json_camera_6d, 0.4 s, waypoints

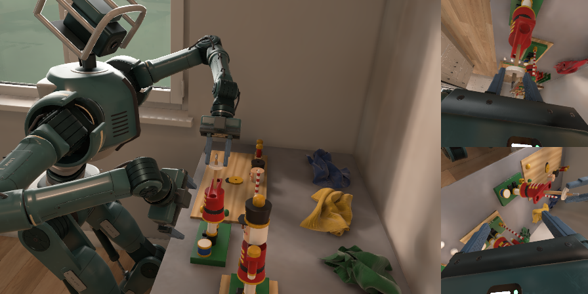R -82 146 933, 30 43 85, 21 -90 38, 110. L -11 38 1099, -12 96 -27, 99 10 -8, 38. Base. Camera 1501, 5 -91 -41
{"right": {"position": [-0.082, 0.146, 0.933], "rotation": [-0.932, -0.069, 0.357, 0.212, -0.901, 0.379], "gripper": 0.110}, "left": {"position": [-0.011, 0.038, 1.099], "rotation": [0.052, 0.278, 0.959, 0.992, 0.099, -0.083], "gripper": 0.038}, "base": [0.000, 0.000, 0.000]}

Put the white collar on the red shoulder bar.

{"right": {"position": [-0.082, 0.146, 0.933], "rotation": [-0.932, -0.070, 0.356, 0.212, -0.901, 0.379], "gripper": 0.110}, "left": {"position": [-0.013, 0.093, 1.124], "rotation": [0.052, 0.278, 0.959, 0.992, 0.099, -0.082], "gripper": 0.030}, "base": [0.000, 0.000, 0.000]}
